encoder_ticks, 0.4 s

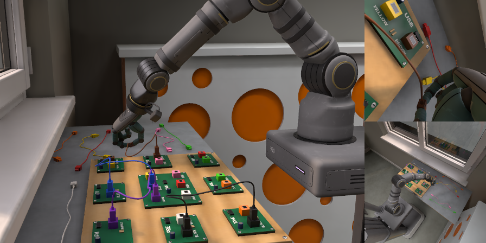R joints -9 37 -19 99 -31 25 23, 534 -126 839, -27 -38 -88, 96 -20 -21, 3, tips 15 28 90, 17 49 92, 6 38 53. Torso joints 509. Base. Camera 582 909 1133, -17 -96 -22, -98 18 -1
1941,2466,1830,3173,1698,2329,2309,3,15,28,90,17,49,92,6,38,53,509,0,0,2048

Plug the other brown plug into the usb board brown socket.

1943,2427,1831,3179,1708,2352,2308,0,16,36,86,17,40,87,6,38,53,509,0,0,2048
